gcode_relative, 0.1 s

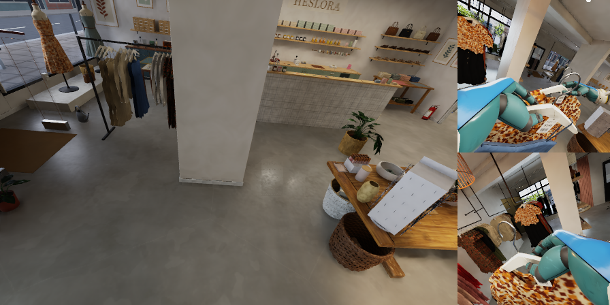R 542 -124 1726, 0 90 -43, 100 0 0, 7, tips 16 43 121, 20 65 125, 4 66 124. L 438 59 1726, 0 -91 -42, -100 0 0, 0, tips 14 -37 123, 21 -54 125, 2 -50 123. Base. Camera 2180 -773 2126, 2 -79 -61, -99 -11 11

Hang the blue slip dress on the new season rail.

T1 G91 G1 X0.0 Y0.0 Z0.0 A0.0 B0.0 C0.0 S0.0
T2 G91 G1 X0.0 Y0.0 Z0.0 A0.0 B0.0 C0.0 S0.0
M100 (base) 7.2 -31.7 -0.6
